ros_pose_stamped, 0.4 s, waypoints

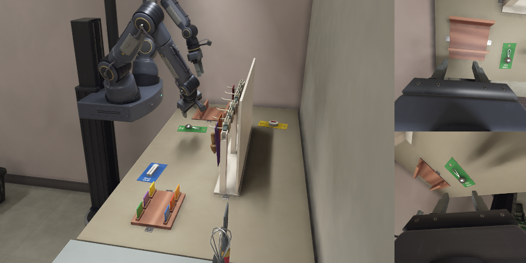R 365 -99 138, -14 64 -75, -57 -67 -47, 56. L 336 280 222, 26 0 -97, 0 -100 0, 59. Base. Camera 732 -1627 717, -20 90 -40, 98 21 0
right_pose: {position: {x: 0.3648, y: -0.0991, z: 0.1381}, orientation: {x: -0.899, y: 0.260, z: 0.169, w: 0.310}}
right_gripper: {position: 0.0557}
left_pose: {position: {x: 0.3360, y: 0.2801, z: 0.2217}, orientation: {x: 0.992, y: -0.001, z: 0.129, w: 0.001}}
left_gripper: {position: 0.0594}
base: {forward: 0.0000, left: 0.0000, turn_left: 0.000}

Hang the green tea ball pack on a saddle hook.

right_pose: {position: {x: 0.3486, y: -0.0362, z: 0.1157}, orientation: {x: -0.968, y: 0.107, z: 0.174, w: 0.149}}
left_pose: {position: {x: 0.3360, y: 0.2805, z: 0.2216}, orientation: {x: 0.992, y: -0.001, z: 0.129, w: 0.001}}
